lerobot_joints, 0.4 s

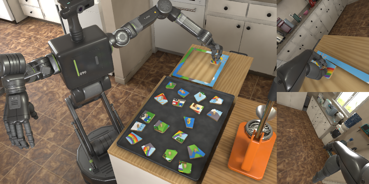R joints 124 46 -80 74 -106 103 -136, 530 -348 460, 0 0 -100, 92 -39 0, 96, tips 15 -12 123, 21 106 124, 4 106 125, -13 107 122, -28 104 102. L joints 38 106 -76 76 71 -42 83, 203 811 43, 0 -1 -100, -4 -100 1, 4, tips 15 -36 124, 24 -55 126, 6 -56 125, -10 -42 58, -22 -41 52. Torso joints 298. Base. Camera 1195 -278 1102, -66 32 -68, 51 86 -8
{"right_j1.pos": 124.1, "right_j2.pos": 46.1, "right_j3.pos": -80.0, "right_j4.pos": 74.3, "right_j5.pos": -106.3, "right_j6.pos": 103.4, "right_j7.pos": -135.9, "right_grip.pos": 100, "right_thumb_x.pos": 14.9, "right_thumb_y.pos": -12.0, "right_thumb_z.pos": 123.1, "right_index_x.pos": 21.1, "right_index_y.pos": 105.6, "right_index_z.pos": 124.2, "right_middle_x.pos": 4.0, "right_middle_y.pos": 106.3, "right_middle_z.pos": 125.3, "right_ring_x.pos": -12.5, "right_ring_y.pos": 106.7, "right_ring_z.pos": 121.6, "right_little_x.pos": -28.1, "right_little_y.pos": 104.4, "right_little_z.pos": 102.2, "left_j1.pos": 37.8, "left_j2.pos": 105.8, "left_j3.pos": -75.7, "left_j4.pos": 76.3, "left_j5.pos": 70.7, "left_j6.pos": -42.1, "left_j7.pos": 82.5, "left_grip.pos": 5, "left_thumb_x.pos": 15.1, "left_thumb_y.pos": -35.9, "left_thumb_z.pos": 124.1, "left_index_x.pos": 24.3, "left_index_y.pos": -55.1, "left_index_z.pos": 125.6, "left_middle_x.pos": 6.4, "left_middle_y.pos": -55.6, "left_middle_z.pos": 125.4, "left_ring_x.pos": -9.9, "left_ring_y.pos": -42.0, "left_ring_z.pos": 58.0, "left_little_x.pos": -21.7, "left_little_y.pos": -41.1, "left_little_z.pos": 52.4, "t1.pos": 298.0, "forward.pos": 0.0, "left.pos": 0.0, "turn_left.pos": 0.0}

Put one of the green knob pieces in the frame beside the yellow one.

{"right_j1.pos": 124.1, "right_j2.pos": 46.2, "right_j3.pos": -80.0, "right_j4.pos": 74.3, "right_j5.pos": -106.3, "right_j6.pos": 103.3, "right_j7.pos": -135.9, "right_grip.pos": 100, "right_thumb_x.pos": 14.9, "right_thumb_y.pos": -12.0, "right_thumb_z.pos": 123.1, "right_index_x.pos": 21.1, "right_index_y.pos": 105.6, "right_index_z.pos": 124.3, "right_middle_x.pos": 3.9, "right_middle_y.pos": 106.3, "right_middle_z.pos": 125.3, "right_ring_x.pos": -12.6, "right_ring_y.pos": 106.7, "right_ring_z.pos": 121.6, "right_little_x.pos": -28.2, "right_little_y.pos": 104.3, "right_little_z.pos": 102.2, "left_j1.pos": 36.8, "left_j2.pos": 102.1, "left_j3.pos": -77.4, "left_j4.pos": 71.1, "left_j5.pos": 70.6, "left_j6.pos": -40.6, "left_j7.pos": 84.2, "left_grip.pos": 0, "left_thumb_x.pos": 15.2, "left_thumb_y.pos": -42.4, "left_thumb_z.pos": 122.3, "left_index_x.pos": 22.9, "left_index_y.pos": -52.6, "left_index_z.pos": 124.8, "left_middle_x.pos": 6.3, "left_middle_y.pos": -51.7, "left_middle_z.pos": 123.5, "left_ring_x.pos": -10.7, "left_ring_y.pos": -42.7, "left_ring_z.pos": 57.4, "left_little_x.pos": -21.5, "left_little_y.pos": -41.1, "left_little_z.pos": 52.3, "t1.pos": 298.0, "forward.pos": 0.1, "left.pos": 0.0, "turn_left.pos": 0.0}
